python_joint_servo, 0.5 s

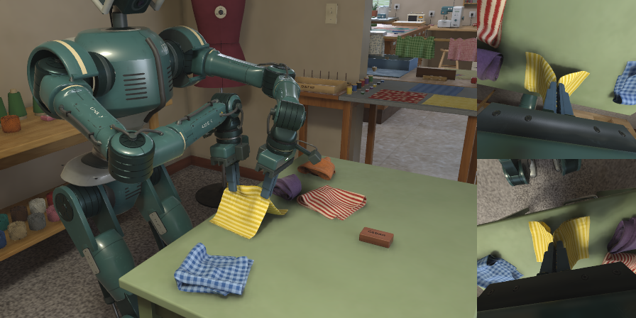R joints 68 14 -82 108 66 -98 88, 369 15 886, 8 2 -100, -3 100 1, 4. L joints 79 12 -87 72 -87 94 63, 462 20 889, -26 -1 -96, 4 -100 0, 3. Torso joints 389. Base. Camera 974 -866 1362, -52 78 -35, 83 55 -2
right.servo_j([1.193, 0.248, -1.424, 1.879, 1.150, -1.707, 1.534])
right.gripper.move(0.004)
left.servo_j([1.380, 0.208, -1.519, 1.263, -1.516, 1.647, 1.095])
left.gripper.move(0.003)
torso.move(0.389)
base.move(0.000, 0.000, 0.000)

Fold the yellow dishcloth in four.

right.servo_j([1.359, 0.261, -1.376, 1.861, 1.327, -1.730, 1.419])
right.gripper.move(0.005)
left.servo_j([1.476, 0.211, -1.457, 1.218, -1.442, 1.738, 1.158])
left.gripper.move(0.001)
